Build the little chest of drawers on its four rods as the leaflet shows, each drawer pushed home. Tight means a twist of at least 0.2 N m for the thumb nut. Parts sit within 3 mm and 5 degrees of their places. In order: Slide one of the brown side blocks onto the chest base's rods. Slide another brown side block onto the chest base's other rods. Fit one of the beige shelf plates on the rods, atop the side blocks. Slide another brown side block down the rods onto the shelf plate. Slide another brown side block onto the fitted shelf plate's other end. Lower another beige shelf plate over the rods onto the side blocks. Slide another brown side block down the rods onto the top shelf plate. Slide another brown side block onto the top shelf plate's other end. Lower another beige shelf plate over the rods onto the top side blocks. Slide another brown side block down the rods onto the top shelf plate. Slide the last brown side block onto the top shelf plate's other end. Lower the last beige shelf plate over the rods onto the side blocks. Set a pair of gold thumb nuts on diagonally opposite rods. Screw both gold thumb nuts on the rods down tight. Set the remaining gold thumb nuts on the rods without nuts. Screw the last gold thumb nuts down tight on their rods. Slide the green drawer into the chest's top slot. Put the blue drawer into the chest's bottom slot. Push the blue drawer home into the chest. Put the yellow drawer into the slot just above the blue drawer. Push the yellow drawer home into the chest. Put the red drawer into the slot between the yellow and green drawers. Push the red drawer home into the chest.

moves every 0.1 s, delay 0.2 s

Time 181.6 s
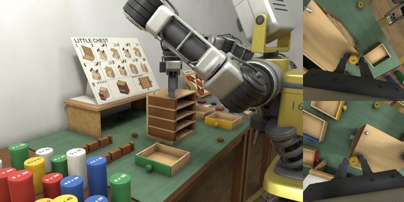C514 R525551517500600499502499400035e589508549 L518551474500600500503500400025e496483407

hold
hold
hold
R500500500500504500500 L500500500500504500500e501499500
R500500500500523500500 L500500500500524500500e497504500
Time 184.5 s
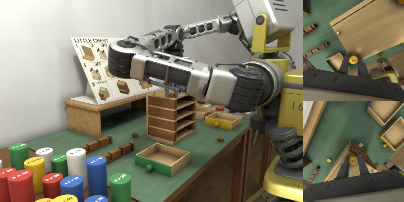C514 R525551516500600499600500504025e593481535 L518551474500600500600500506024e483514414

R500500501500459500500 L500501500500460500500
R500500500500450500500 L500499500500451500500e502490496
R500500500500449500500 L500499499500449500500
R500500500500449501500e499511508 L500500500500448500500
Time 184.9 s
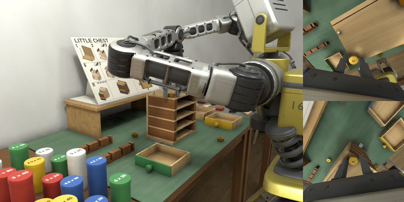C514 R525551517500600499586500552034e593485538 L518551474500600500586500552035e483511413

R500500500500448501500 L500500500500448500500
R500500500500448500500 L500500500501449500500e503488496
R500500500500452500500 L500500500500453500500
R500500500500471500500 L500500500500470500500
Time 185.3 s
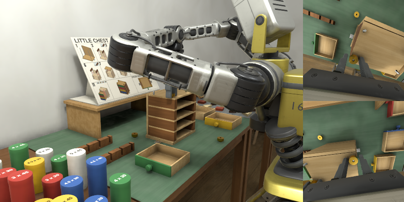C514 R525551517500600499524501597034e592490542 L518551474500600501524500597035e484507411

R500500500500490500465 L500500500500490500465
L500500500
hold
L500500500500500500500
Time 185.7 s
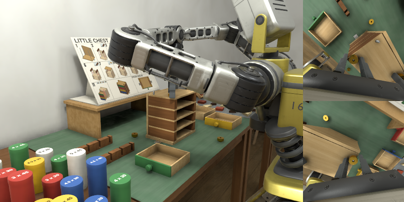C514 R525551516500600499498501600025e592492543 L518551474500600500497500600024e484505411

R500500500500503500500 L500500500500503500500
R500500500500517500500 L500500500500517500500
R500500500500532500500 L500500500500533500500e498506501
R500500500500539500500 L501500500500541500500
